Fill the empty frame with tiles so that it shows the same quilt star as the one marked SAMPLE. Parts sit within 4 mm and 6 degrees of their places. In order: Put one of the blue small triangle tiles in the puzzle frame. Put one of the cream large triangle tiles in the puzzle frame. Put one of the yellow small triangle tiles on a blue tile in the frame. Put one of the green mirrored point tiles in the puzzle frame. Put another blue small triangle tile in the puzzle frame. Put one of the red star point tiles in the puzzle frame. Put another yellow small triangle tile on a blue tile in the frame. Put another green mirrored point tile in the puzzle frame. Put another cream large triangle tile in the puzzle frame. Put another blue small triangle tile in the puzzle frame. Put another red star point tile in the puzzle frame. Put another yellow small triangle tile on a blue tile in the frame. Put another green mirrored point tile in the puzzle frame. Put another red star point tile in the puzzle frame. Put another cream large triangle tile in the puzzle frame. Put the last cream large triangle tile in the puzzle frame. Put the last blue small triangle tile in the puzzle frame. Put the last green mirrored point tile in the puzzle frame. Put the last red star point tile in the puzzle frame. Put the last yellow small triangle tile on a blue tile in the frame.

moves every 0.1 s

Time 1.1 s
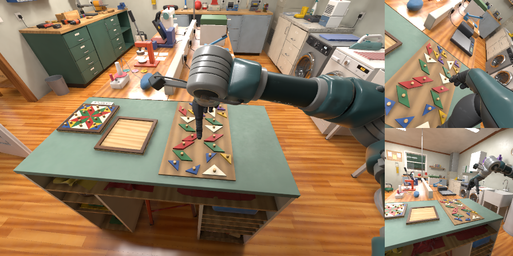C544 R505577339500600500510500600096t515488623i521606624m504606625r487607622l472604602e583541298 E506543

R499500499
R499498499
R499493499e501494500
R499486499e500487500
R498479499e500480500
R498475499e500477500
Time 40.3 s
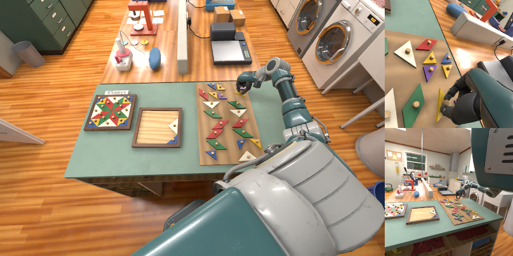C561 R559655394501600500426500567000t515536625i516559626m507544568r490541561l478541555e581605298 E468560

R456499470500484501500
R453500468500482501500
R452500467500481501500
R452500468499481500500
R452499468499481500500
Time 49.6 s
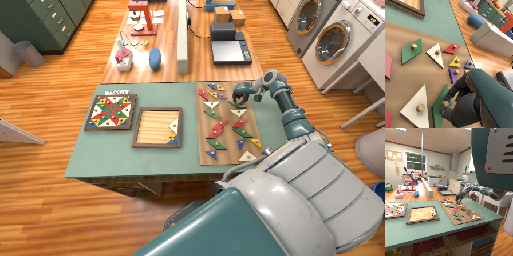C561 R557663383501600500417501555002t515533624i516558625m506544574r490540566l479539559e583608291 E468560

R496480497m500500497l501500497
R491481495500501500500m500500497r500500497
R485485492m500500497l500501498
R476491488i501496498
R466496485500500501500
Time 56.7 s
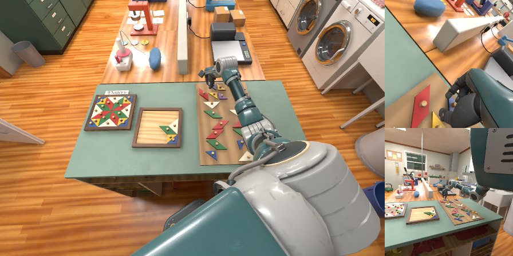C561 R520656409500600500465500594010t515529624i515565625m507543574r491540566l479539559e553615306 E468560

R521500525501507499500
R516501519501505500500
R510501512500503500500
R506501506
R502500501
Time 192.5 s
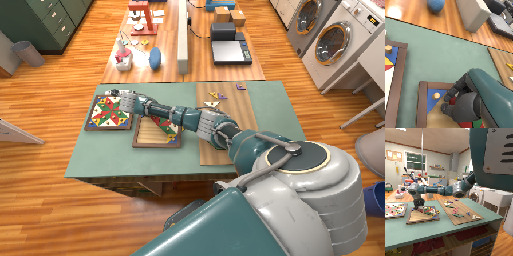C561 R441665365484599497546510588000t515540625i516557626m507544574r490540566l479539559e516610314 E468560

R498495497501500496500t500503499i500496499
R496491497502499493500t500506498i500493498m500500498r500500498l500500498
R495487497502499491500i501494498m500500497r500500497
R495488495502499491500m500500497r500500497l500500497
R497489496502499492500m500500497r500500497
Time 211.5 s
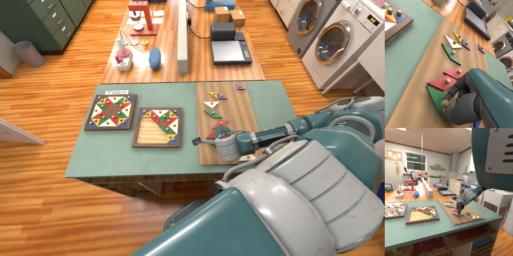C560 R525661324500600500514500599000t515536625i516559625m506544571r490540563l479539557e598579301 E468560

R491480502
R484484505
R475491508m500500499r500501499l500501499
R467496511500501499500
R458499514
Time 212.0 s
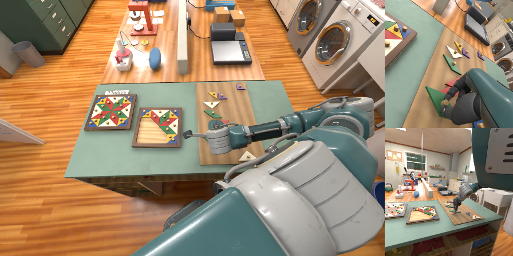C560 R516655327500600500514500599000t515536625i516559626m506544569r490541561l478540555e593585304 E468560

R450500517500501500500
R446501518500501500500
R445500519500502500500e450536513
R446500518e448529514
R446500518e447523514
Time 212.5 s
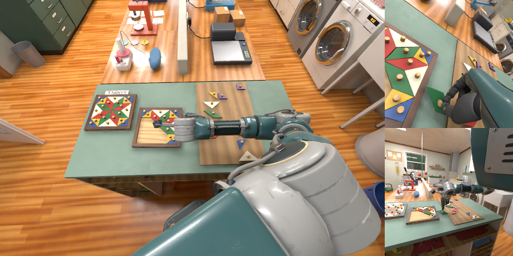C561 R491655336500600500516500599000t516541623i517555624m506544569r490541561l478540555e570605309 E468560

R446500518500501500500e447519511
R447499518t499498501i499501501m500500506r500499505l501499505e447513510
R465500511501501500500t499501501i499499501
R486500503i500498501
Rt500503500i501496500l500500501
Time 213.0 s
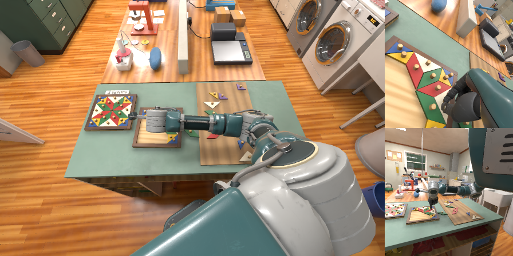C561 R471655343501600500517500598000t515541624i516555626m506544574r490540565l479539560e551611313 E468560

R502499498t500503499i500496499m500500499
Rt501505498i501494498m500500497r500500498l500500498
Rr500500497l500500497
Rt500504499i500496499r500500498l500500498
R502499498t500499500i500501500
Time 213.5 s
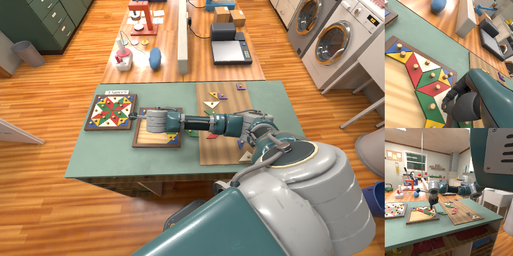C561 R471655343501600500517500598000t515542624i516553626m506544572r490540563l479539557e550611313 E468560

R505499498500500499500t500491500i499508500m500500502r500500502l500500502
R511500497t500487500i499512500m500500503
R517500497500500498500r500500502
R524499495501500497500
R529499495501500496500
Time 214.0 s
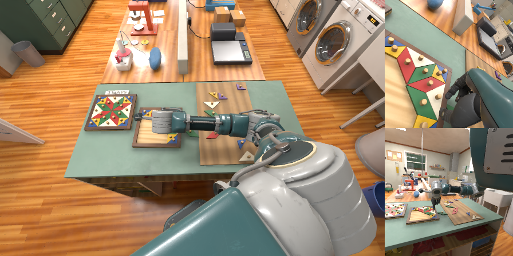C561 R478655342503600500517499598010t515529624i515564626m506544575r490540565l478539559e556610312 E468560

R532499494501500496500
R531499495500500497500
R525501496500500497500
R518503497
R511503497501499498500
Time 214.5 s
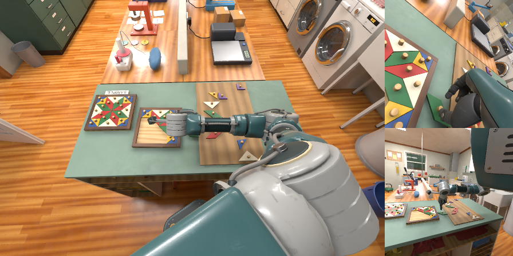C561 R491655341508600501517498598011t515528624i515565626m506544575r490540565l478539559e567606311 E468560

R507502498
R503501498500500499500
hold
R499500499
hold
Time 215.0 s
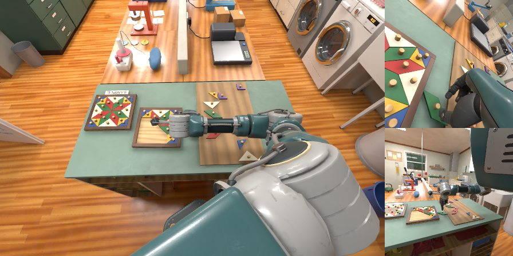C561 R493656341510600501517497599011t515528624i515565626m506544575r490540565l478539559e568605310 E468560

hold
Re501504495
Re500515484
Re499524473
Re496527468
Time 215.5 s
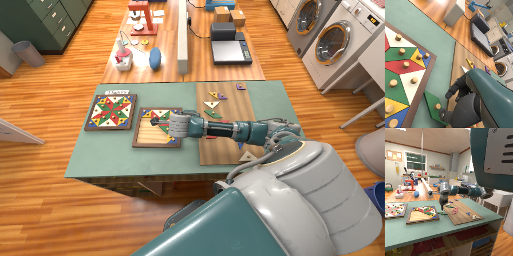C561 R493656341509600501517497599011t515528624i515565626m506544575r490540565l478539559e568610305 E468560

Re494527466
Re491526465
R499500498e488526463
Re484525462
Re481524460
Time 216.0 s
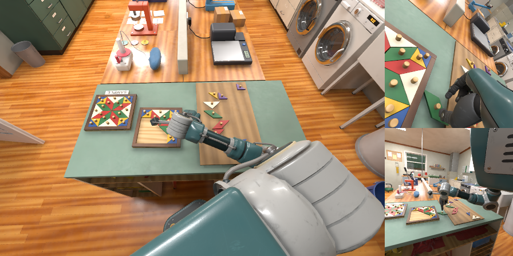C560 R493656341509600501517498599011t515528624i515565626m506544575r490540565l478539559e562624287 E468560

Re484517468
hold
hold
hold
R500499499
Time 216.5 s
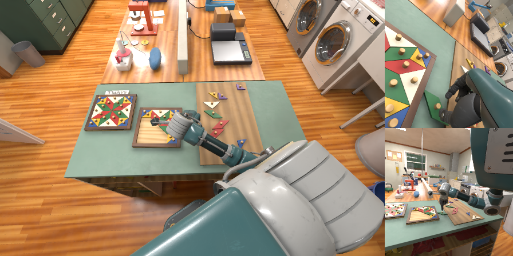C560 R493656341509600501517497599011t515528624i515565626m506544575r490540565l478539559e558628279 E468560

hold
R500501499
R501508499
R502515500499500501500
R503519499
R502517499t500504500i500495500
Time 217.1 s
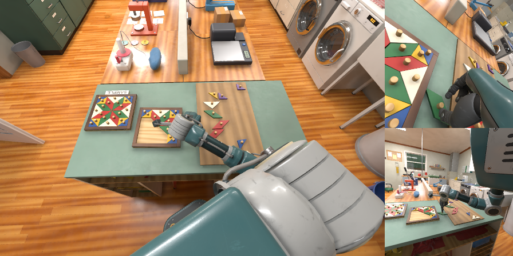C560 R494661341509600500517498599011t515528624i515565626m506544575r490540565l478539559e559628278 E468560

R501513498t500505500i500494500
R500507499t500505500i500493500
R500504499t500504500i501493500
Rt500504500i501493500
Rt500501500i501496499
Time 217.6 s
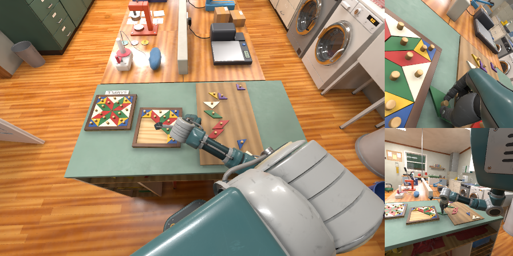C560 R495665341508600500517498599002t515534625i516558627m506544575r490540565l478539559e560628276 E468560

Rt500503499i501494498m500500498r500500499l500500499
Rt500504498m500500497r500500498l501500498
R500497498t501507498i501493498m500500497r500500497l501500497
R501493498m500500497
R502487499
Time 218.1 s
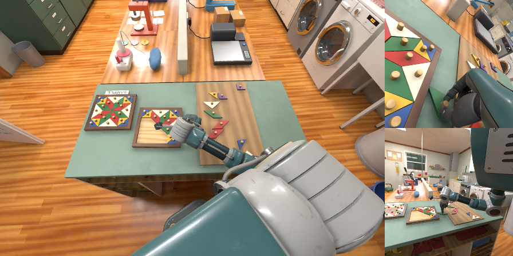C560 R495664341508600500517498599001t515534624i516556626m506544571r491540563l479539557e560628276 E468560

R502483499m500500497r499501498l500501499
R499482499
R496484500
R488486502500499500500
R480488504
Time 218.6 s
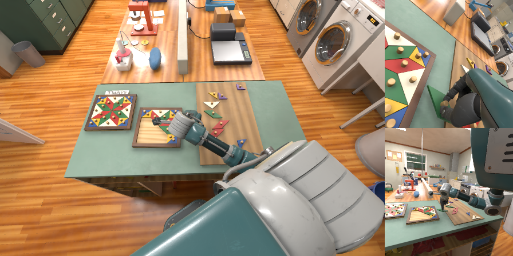C560 R493657342508600501517498599001t515534624i516556626m506544568r490541561l479540556e558628279 E468560

R470492505500499501500
R463496507500498502500
R455499509500497502500
R449500511500497503500
R445500512500497503500e456498517
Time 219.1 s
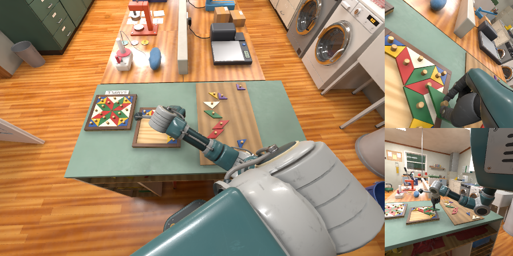C560 R474655346506600500513499599001t515534624i516556626m506544568r490541561l479540556e541630285 E468560

R445500512500497503500e456495517
R449499511500498503500e459494515
R454499510500498503500
R463500507500498502500e473491512
R471501506501498502500e483490515
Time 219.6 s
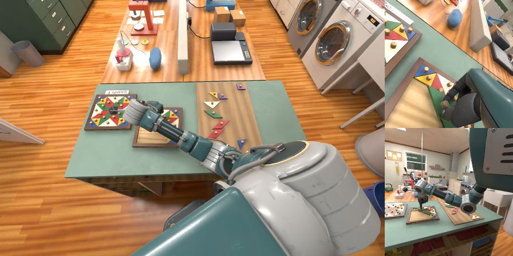C561 R450655351502600500509500600001t515534624i516556626m506544568r490541561l479540556e521627292 E468560

R481505504e492492513
R489509502
R495510499
R498509498
R499507498
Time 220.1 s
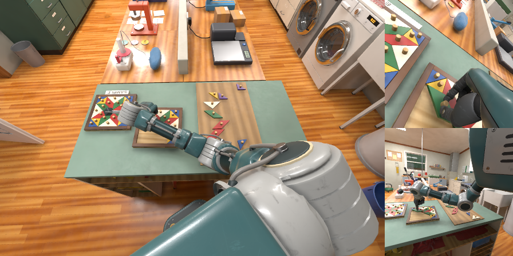C561 R444659353501600500508500600001t515534624i516556626m506544568r490541561l479540556e519625294 E468560

hold
hold
R500499499
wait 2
R500501500
R501502501501501500500
R501504500
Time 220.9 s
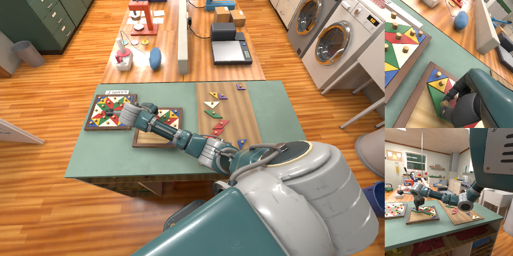C561 R444660353500600501509499600001t515534624i516556626m506544568r490541561l479540556e519625294 E468560

R500504499
R500504499
R499503501
R499502502500499500500
R499501504500498500500
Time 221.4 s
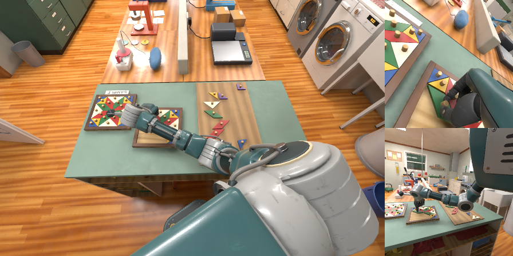C561 R444662354500600501509499600001t515534624i516556626m506544568r490541561l479540556e519625294 E468560

R499501503
hold
hold
R500499499
R500499499
hold
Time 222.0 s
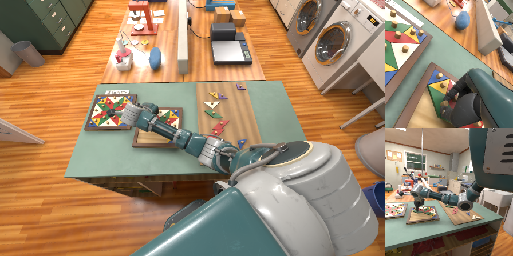C561 R444662355500600501507499600001t515534624i516556626m506544568r490541561l479540556e519625294 E468560

Rt502505499i501494498l500500499
Rt501502499i500497499
R500500499t499500500i500501500l500500501
R500501499t500499500l500500501
Rt500499500i500502500
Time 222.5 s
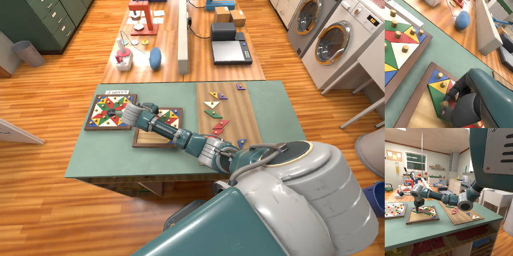C561 R444663355500600501507499600004t515532625i516557626m506544568r490541561l478540556e519625294 E468560

R500499499t500498500i500502500
R499498499t500496500i499505500
R499493499t500494500i499509500m500500502r500500502l501500501e503497507
R499487498t500496500i499507499l500500502e505493513
R502482499t500499500m500500502e506493514
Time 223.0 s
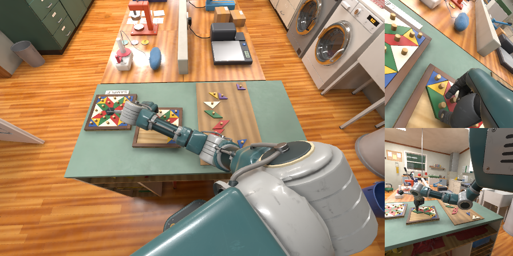C561 R444659355500600501507499600013t515526624i515565626m506544570r490541563l478540557e520624297 E468560

R504483499t500502500i500501500m500500502r500500502
R510488498500502500500m500500502r500500502l501500501
R517494498500504500500m500500502r500500502
R528499497500506500500m500500502r500500502
R538500497500507500500m500500502l500499501e525508489
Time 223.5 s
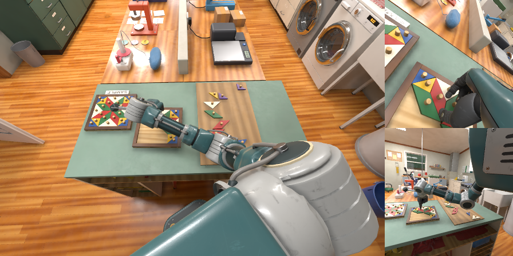C561 R453656355500600501513499599011t515528625i515566626m507544573r490541565l479540558e525624298 E468560

R548499496500509500500
R554500496500511500500
R558500496500512500500
R559500496500512500500l501500500
R558499496500512500500e541499489
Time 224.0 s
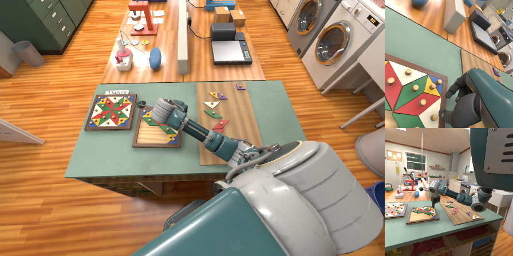C561 R480656354499600501532499595011t515528625i515566626m507544574r490541566l478539559e543627291 E468560

R558499496500512499500
R559499496500512499500
R559499495499512499500
R559499495499512500500
R558499496500511500500
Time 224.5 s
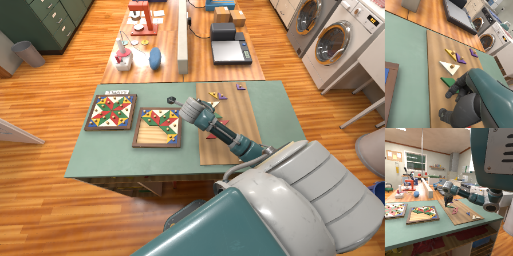C560 R510656353499600500551500586011t515528625i515566626m507544574r490541566l479539559e562625283 E468560

R554499496500510499500e535489484
R548499497500510499500e530489487
R539500497500509499500e523491488
R530502497500507500500e517493489
R521503498500504499500
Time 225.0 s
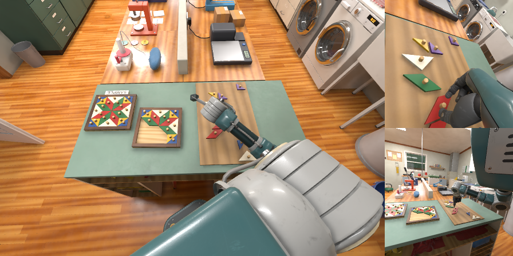C560 R530656352499600500563500578011t515528625i515566626m507544574r490541566l479539559e576621276 E468560

R513503498
R506502499500501500500
hold
hold
hold
R499505498
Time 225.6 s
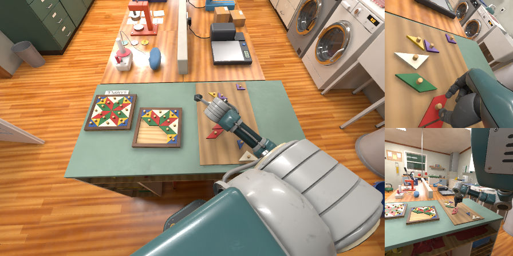C560 R533657352500600500563500577011t515528625i515566626m507544574r490541566l479539559e578620275 E468560

R499511498
R499515498
R500514498t500503500i500495500
R500511498t500505500i501493500
R500507499t500505500i501493500
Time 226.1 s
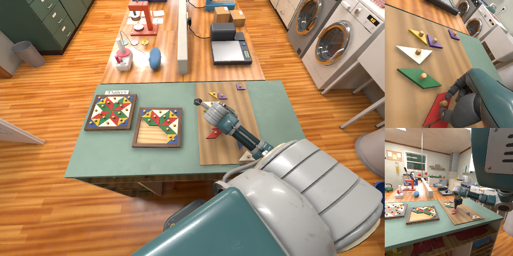C560 R533663352500600500563501577007t515531625i516562626m507544574r490541566l479539559e577621273 E468560

R499503499t500505500i501493500
Rt499505500i500493500
Rt500501500i500496499
Rt501504498i501493497m500500499r500500499l500500499
Rm500500497r500500497l500500498
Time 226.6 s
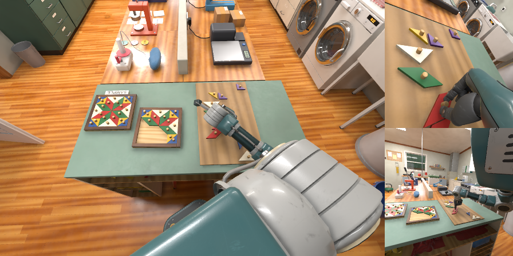C560 R533664352500600500564500577002t515533625i516556627m507544574r490541566l479539559e577621273 E468560

R500496499t501506498i501496498l500500497
R500490499t500505499m500500497r500500497
R499484499
R498480499500499500500m500500498r500501498l500501499
R495480499500497500500
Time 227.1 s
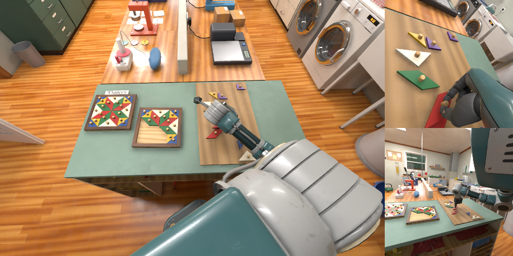C560 R533659352499600500563500578002t515534624i516557626m507544570r490541562l478540556e577620274 E468560

R491484498500495500500
R485491496500492500500e503496507
R480496494500488499500
R476498494500485500500
R472499494500483500500
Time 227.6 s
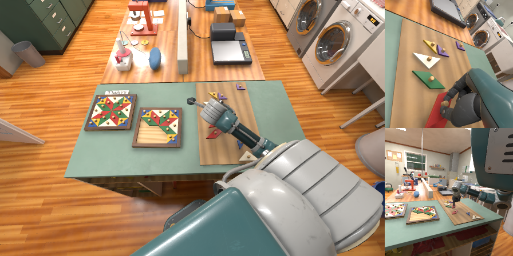C560 R525655350500600500550500587001t515534624i516557626m507544569r490541561l478540555e578619277 E468560

R469500493500481500500
R467500493500481500500
R468500492500481501500
R468500493500481501500
R469500492500480501500e500497510
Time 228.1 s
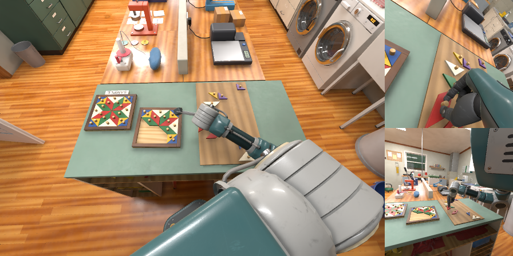C560 R509655347500600500519500598001t515534624i516557626m507544569r490541561l478540555e576619280 E468560

R468499493500481500500e499497512
R469499493500481500500
R468500493500481501500
R468500492500480501500
R468499492500480501500
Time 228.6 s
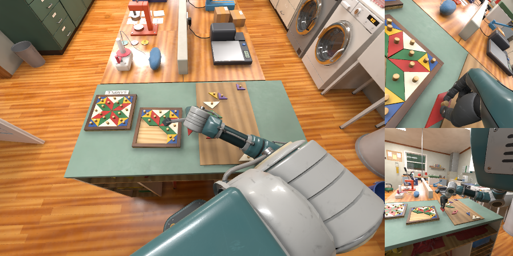C560 R494655344500600500485500599001t515534624i516557626m507544569r490541561l478540555e574619286 E468560

R469500493500481500500
R468500493500481500500
R468499493500481501500t501505499m500500499r500500499l501500499
R468499492500481501500
R469500492500481501500
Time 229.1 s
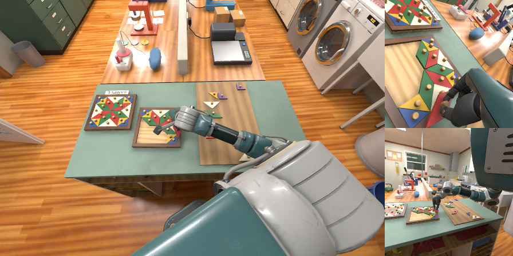C560 R478655340500600500454500589001t515534624i516557626m507544568r490541561l479540555e568619292 E468560

R469500492500481500500
R471499493500482500500
R473499494500483500500
R477500495500486501500
R482501495500489501500
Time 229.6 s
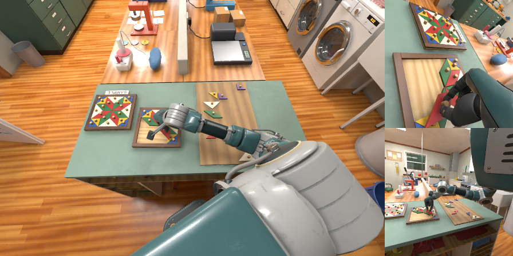C561 R464655337500600500429500571001t515534625i516557626m507544568r490541560l479540555e561619298 E468560

R488504496500493501500
R492508497500495500500
R496510498
R498510498
R500508498
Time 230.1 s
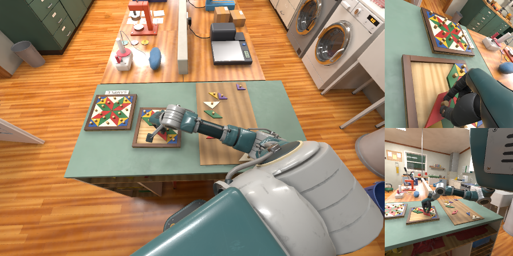C561 R461659337500600500424500565001t515534625i516557626m507544568r490541560l479540555e559619298 E468560

hold
hold
hold
R499500499500503500500
R498501500500506500500
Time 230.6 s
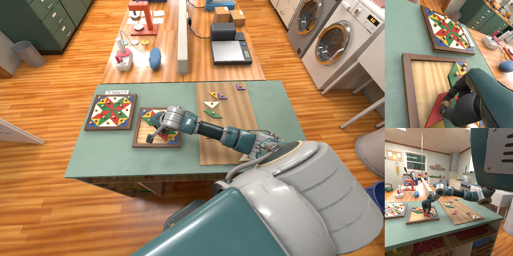C561 R460660337500600500426500567001t515534625i516557626m507544568r490541560l479540555e559620298 E468560

R498503499
R499504499
R500504499
R501504499501501500500
R502503498501502500500
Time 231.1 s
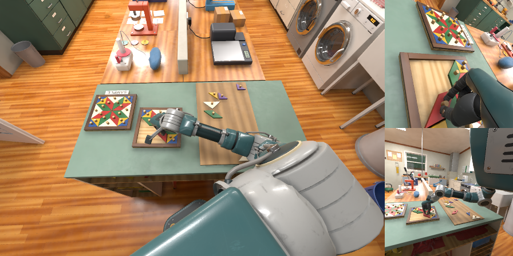C561 R461662337500600501428500570001t515534625i516557626m507544568r490541560l479540555e558621296 E468560

R503501497500503500500
R502500497
R501500498
hold
R500500499
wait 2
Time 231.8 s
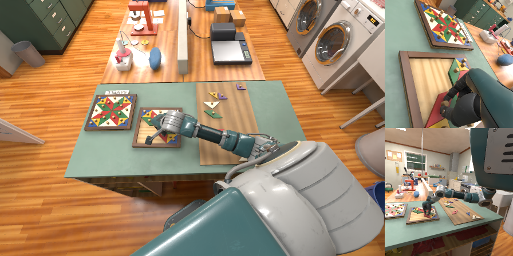C561 R461663336500600500430500571001t515534625i516557626m507544568r490541560l479540555e559621295 E468560

R500500499t501502499i500498499
R501500499t501500500i500499500
Rt500499500i500501500
Rt500498500i500502500
Rt500498500i500502500
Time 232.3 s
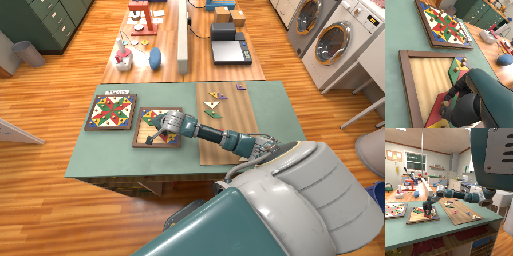C561 R462663336500600500430500571004t515532625i516559626m507544568r490541560l479540555e559621295 E468560

R499497499t500497500i500503500
R499491499t500494500i499508500m500500502r500500502l500500502e501496506
R500485499t500497500i499506499
R502483498m500500502r500500503
R505485497500501500500m500500502l500500502
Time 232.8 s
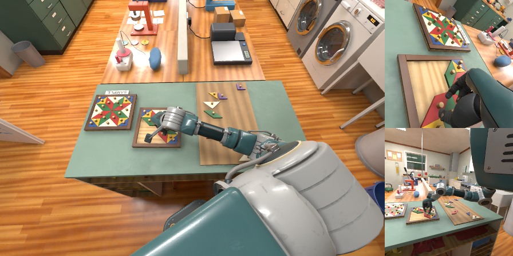C561 R462658336500600500430500571012t515528625i515565625m507544570r490541563l478540557e560620297 E468560

R512490495500502500500m500500502r500500502
R520496493500503500500m500500502r500500502
R530499489500504499500m499500502l500500501
R539499487500505500500r500499501
R548499485500507500500m500500502r500499501l500499501
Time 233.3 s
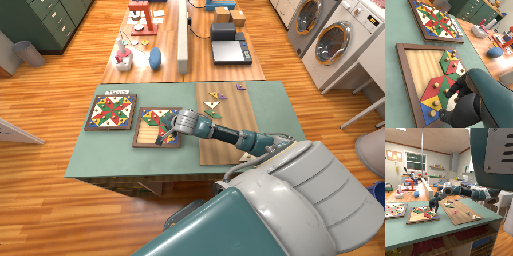C561 R476656332500600500435500576012t515528625i515566625m506544573r490541565l478540558e571617293 E468560

R554500483500508500500
R557500482500508499500m500500501l501499501
R558500482500508499500
R557499482500508500500
R556499482500508500500
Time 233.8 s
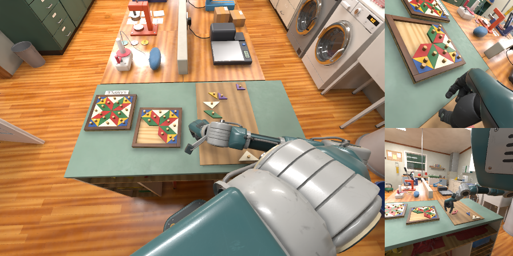C560 R505656325499600500447500585012t515528625i515566625m506544574r490540566l479539560e596600283 E468560

R552499483500508499500e540443489
R548500485500507499500e532443494
R544500486500506499500
R542501486500506500500e521464469
R542501485500506500500e516480446
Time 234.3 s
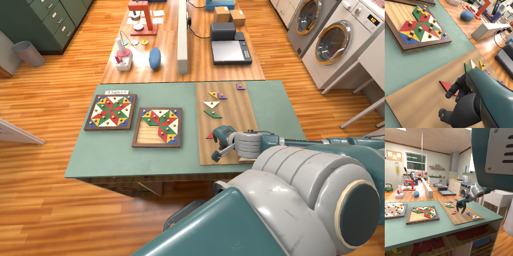C561 R528656318499600500457499590012t515528625i515566625m506544574r490540566l479539560e611576274 E468560

R541501486500506499500e509496426
R539500487500506498500e496513410
R536499489500506499500e482523404
R537500489500506500500e471524408
R539500488500505500500e465519420
